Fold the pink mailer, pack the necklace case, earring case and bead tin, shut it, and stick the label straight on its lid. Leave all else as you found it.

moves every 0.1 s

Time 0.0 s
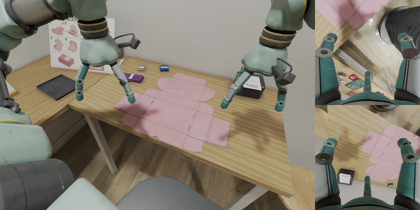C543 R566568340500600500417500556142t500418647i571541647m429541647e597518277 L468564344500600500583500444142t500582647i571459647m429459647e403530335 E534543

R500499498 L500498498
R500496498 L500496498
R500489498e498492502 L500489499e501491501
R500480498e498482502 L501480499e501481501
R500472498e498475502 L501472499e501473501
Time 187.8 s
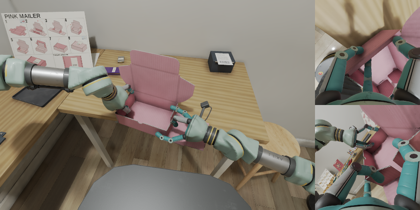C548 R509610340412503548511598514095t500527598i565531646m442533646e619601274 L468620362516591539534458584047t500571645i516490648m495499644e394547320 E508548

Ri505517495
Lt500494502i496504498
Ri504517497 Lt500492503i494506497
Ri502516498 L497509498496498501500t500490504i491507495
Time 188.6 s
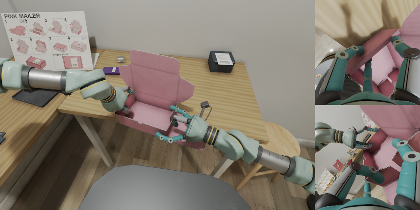C548 R509610340412503548511598514095t500527598i565531648m442533646e619601274 L468620361518589543534453582044t500567649i516491648m496499644e392547318 E508548

Rt500501502i503516496 L495498498503497498500
Ri503517495 L496497498502498498500
Rt500500501
Rt500499498i503516494 L498498499500498499500t500505497i498504499
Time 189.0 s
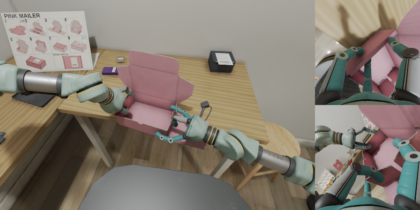C548 R509609340412503548511598514096t500528600i566532646m442533646e619601273 L467619361519587546533450580042t500562649i514489648m494497645e391548317 E508548

Rt500499497 Lt500511494i497508497
Rt500499498i503516496 Lt500512494i496510496
Ri502516498 Lt500511495i493509495
Ri498514500 Lt500498501i492506495
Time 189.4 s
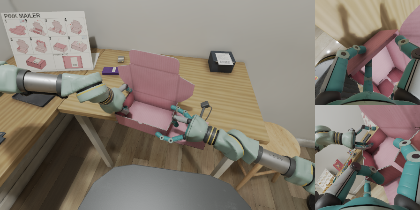C548 R509609340412503548511598514095t500527597i566532645m442533646e619601273 L467619361519587546531450581049t500575643i515497646m494500644e391548316 E508548

Ri495512501 Lt500492504i500501498m493496500
Ri495512501 Lt500491504i504497499m494495500
Rt500500501i496513501 Li506493500m494494500
Ri497514499 Li507490501m495493499
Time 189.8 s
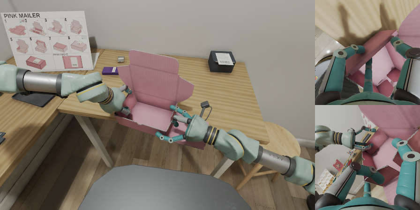C548 R510610340412503548511598514095t500527598i565531648m441533646e619601273 L467619361519587546531450581052t500566647i519493645m486496644e391548316 E508548

Rt500501502i498514498m501501501 Lt500499500i503496502m495493499
Ri499514496 Li500501502m495493499
Rt500501502i500515495m502501501 Li498504501m492493500
Ri499514495 Lm489494502
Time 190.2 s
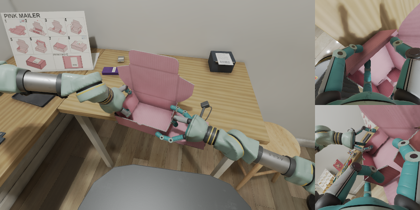C548 R509610340412503548511598514096t500528600i565531646m442534647e619601273 L467619361519587546531450581058t500565647i521491647m480489643e391548316 E508548

Rt500499498i501515496m502500500 Li498501500m485495503
Rm502499499 Lm493500503
Ri501515499m502498499 Li499500500m502503501
Rt500499499i497513501m501498499 Lm510506500
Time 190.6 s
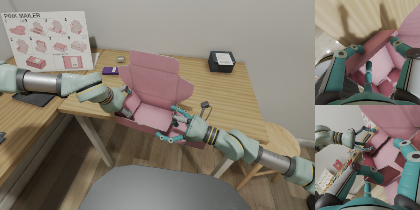C548 R509610340412503548511598514095t500527598i566532646m443533646e620601273 L467619361519587546531450581063t500565647i519493647m470487646e391548316 E508548

Rt500500499i494511502m501498499 Lm512505499
Rm500498500 Lm513505497
Lm513505496
Lm510503496
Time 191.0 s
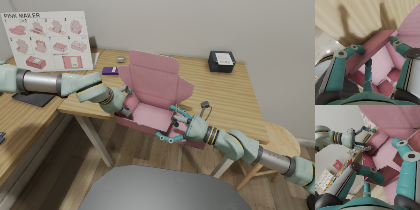C548 R510610340412503548511598514094t500527597i564530648m441532646e619601273 L467619361519587546531451581054t500565647i519493647m482493645e391548316 E508548

L499500499m504500497
Lm497496499
Lm491493501
Lm489492502
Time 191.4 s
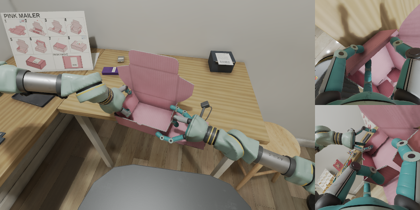C548 R510610340412503548511598514094t500527597i564530648m441532646e619601273 L467619361519587546531450581058t500566647i519493647m478489644e390548316 E508548

Lt500503500m486492503
Lt500506500m489495504
Lt500507500m496500503
Lt500501500m505504500
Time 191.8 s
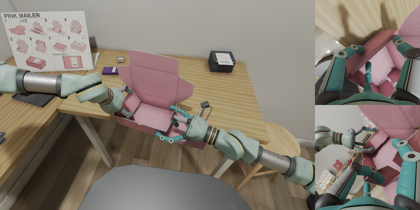C548 R510610340412503548511598514094t500527597i564530648m441532646e619601273 L467619361519587546531450581071t500572647i519493647m466484648e390548316 E508548

Lt500495500m509505498
Lt500494500m516508495
Lm516507494
Lm516507494
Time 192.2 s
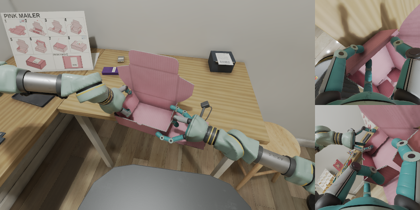C548 R510610340412503548511598514094t500527597i564530648m441532646e619601273 L467619361519587546531450581056t500566647i519493647m480492643e390548316 E508548

Lt500499500m512504496
Lm506500499
L499499500m497495503
Lm489490505
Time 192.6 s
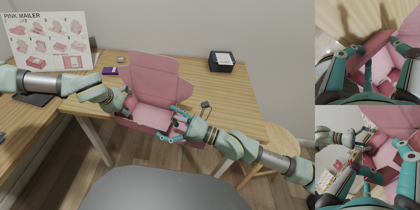C548 R510610340412503548511598514094t500527597i564531648m441532646e619601273 L467619361519587546531450581055t500566647i519493647m482492644e390548316 E508548

Lm485489505
Lt500502500m485491504
Lt500505500m488495501
Lt500506500m496502499
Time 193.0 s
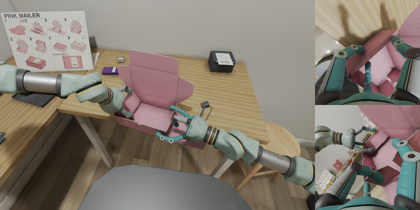C548 R510610340412503548511598514094t500527597i564530648m441532646e619601273 L466619361519587546531450581070t500569647i519493647m465482648e390548316 E508548

Lt500502500m506506497
Lt500497500m510506498
Lt500495500m514507497
Lt500496500m515505496
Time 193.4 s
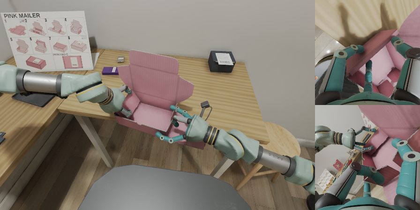C548 R510610340412503548511598514094t500527597i564531648m441532646e619601273 L467619361519587546531450581063t500568647i519493647m473489646e390548316 E508548

Lm516505495
Lm514503496
Lm508500498
Lm501497501
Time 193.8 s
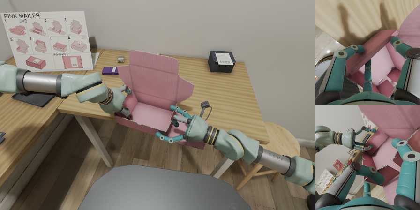C548 R510610340412503548511598514094t500527597i564530648m441532646e619601273 L467619361519587546531450581054t500566647i519493647m484492643e390548316 E508548

Lm493495502
Lm487493503
L500498499499498500500m486494503
L500497498499497500500t500501500m485495502
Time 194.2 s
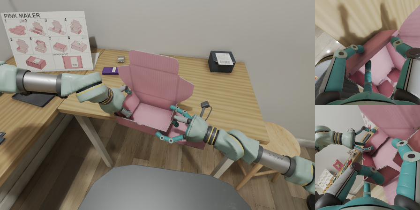C548 R510610340412503548511598514094t500527597i564530648m441532646e619601273 L467619361518587546530451582063t500566647i519493647m471486647e390548316 E508548

L501496498499496499500t500504500m491499501
L501496498499496499500m502502500
L501497498499497499500t500499500m509504499
L501498498499498500500t500497500m510504498
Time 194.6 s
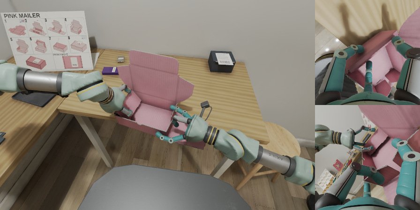C548 R510610340412503548511598514094t500527597i564530648m441532646e619601273 L467618360517587545527452583067t500569647i519493647m468487647e391548317 E508548

L501500499499498500500t500497500m515505496
L501501499499499500500t500498500m517504495
L500501500499499500500m516503495
Li498500499
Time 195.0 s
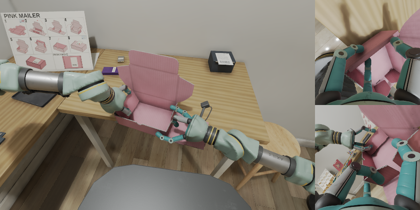C548 R510610340412503548511598514094t500527597i564530648m441532646e619601273 L467619360517588545525453584054t500566647i519493647m484492643e392548317 E508548

Lt500502500m503500499
Lt500505500i497500498m494498502
Lt500506501m486496504
Lt500506500m483495504
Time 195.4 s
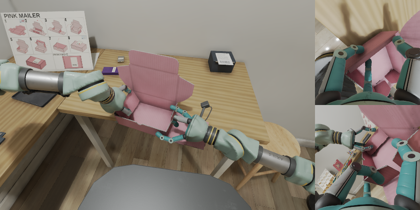C548 R510610340412503548511598514094t500527597i564530648m441532646e619601273 L467619360516588544525453585060t500571647i518493646m479490645e392548317 E508548

hold
Lt500493500i501500502m503501499
Ri499506499m502501501 Lt500492500i502500503
Ri498512497m510498501 Lm511503498
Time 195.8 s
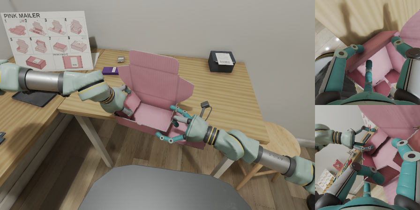C548 R510610340412503548511598514093t500527597i565529647m442532646e619601273 L467619360516588544525453584063t500567647i520493648m473489646e392548317 E508548

Ri499514496m514497501 L500499499m513503497
Ri500515496m517496501 Lt500500499i499500499m513502496
Rt500500501i502516497m515496500 Lt500503500m511502496
Ri502516498m509496500 Lt500505500m505500498
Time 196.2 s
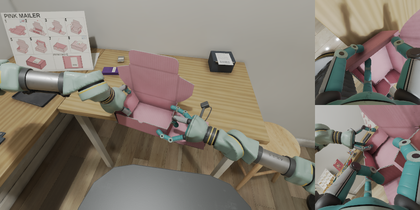C548 R509610340412503547511598514089t500527597i567530645m452531647e619601273 L467619360516588544525453585057t500569646i520493648m483491644e392548317 E508548

Rt500500501i499514499m504497500 Lt500500501i498500498m498498500
Lt500496500i498500497m492497502
Li497499497m486495503
Lm484495504
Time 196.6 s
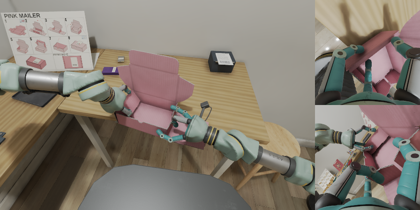C548 R509610340412503547511598514088t500527598i566530646m452529647e620601273 L467619360516588544525453585062t500567646i518493645m473488646e392548317 E508548

Lt500500501i498499500m487496503
Lt500502501i498500502m501501500
Lt500504501i497501502m509503498
Lt500504500i497502502m513504497
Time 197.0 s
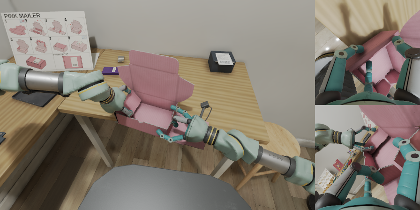C548 R509610340412503547511598514088t500527598i566530646m452529647e620601273 L467619360516588544525453585066t500571647i518493647m470488647e392548317 E508548

Rt500500499i494511501m491503499 Lt500501500m517505495
Ri493511502m486504499
Rm485505498
Rt500500501i496513501m490504498
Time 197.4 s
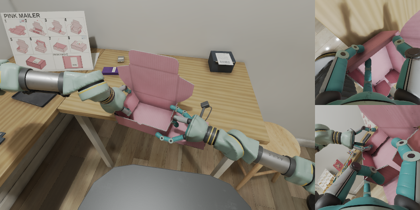C548 R510610340412503548511598514096t500527597i564529648m438533646e619601273 L467619360516588544525453585058t500571647i518493649m482491643e392548317 E508548

Ri498514499m502500500
Ri499515497m508497501
Rt500500501i500515495m509497501
Rt500501502m506498501 L500499500499500500500
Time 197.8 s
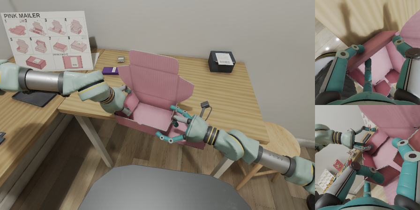C548 R510610340412503548511598514093t500527599i565530646m444532646e619601273 L467619360516588544525453585058t500571647i518493649m482492643e392548317 E508548

Ri500515495m504499501 L500500500498500501500
Ri501515496m506498501 L501501500497501501500
Rt500499498i502516497m508497501 L501502500497501501500e506495504
Ri500515499m509497501 L501503501497501501500e506497504
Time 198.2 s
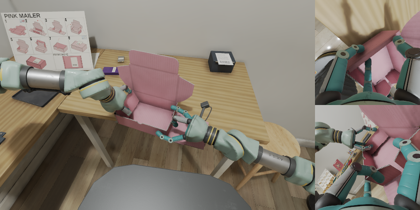C548 R509610340412503547511598514092t500528599i566531645m447531647e620601273 L467619360516589542526455586058t500572647i518494649m482492643e392547318 E508548

Rt500499498i496512501m509496501 L501504501497500502500t500492499i504497498m488495504
Ri492511503 L501504501496500502500t500490499i506495499m483493505
Ri491510503m504497500 L500505501496500502500t500488499i506495499m483494504
L499505499496500501500t500490501i501499499m494498501
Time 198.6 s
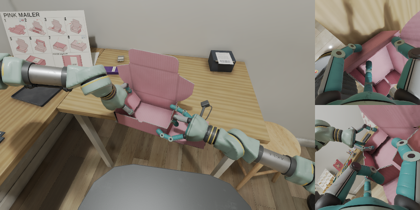C548 R509609340412503548511598514087t500527598i564529648m450529647e619601273 L467618361515590540527457586071t500567645i524489647m467486648e394545319 E508548

L499505498t500492503i497502499m505502499
L499505497497500501500t500491505i495503500m509503498
Lt500489505i496503500m508503498
Lt500489505
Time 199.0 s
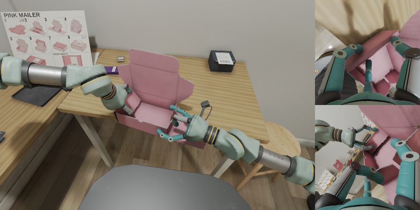C548 R510609340412503548511598514086t500527598i563529649m451528647e620601274 L467618362515590541527457586063t500567648i521492647m474489646e394545319 E508548

Rt500501502i500513495m492505499 Lt500493504i496503499m504501499
Ri499515495m489507498 Lt500496502i494504498
Rm489507498 Lt500498499i492505497m501500500
Rt500499498i504517495m499501500 Lt500500496i491504496m501500500
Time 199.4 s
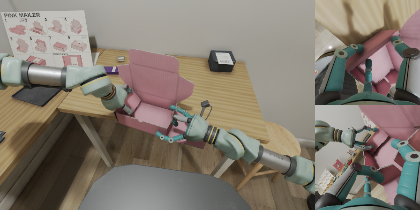C548 R510609340412503548511598514094t500528599i562530646m441535646e620601274 L467618361515590541527457586061t500569648i520494647m476490645e394545319 E508548

Ri507519496m504497501 Lt500503494i490503495
Ri505518497m506497501 Lt500502494i489501495m502499500
Ri502516498m504498501
Ri501516498m502499500 Lt500492505i501496502m500499500
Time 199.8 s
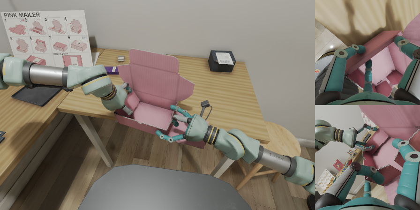C548 R509609340412503548511598514091t500527597i564531646m445532647e620601273 L467619361515591539528459587061t500572641i517496645m477490645e394546319 E508548

Ri501515498m503498500 Lt500490506i503493504m500498500
Ri501515498m504497500 Lt500489506i503492504
Rt500500501i501516498m505497500 Lt500489506i501493503
Ri502516498 Lt500489505i499497500m500501500
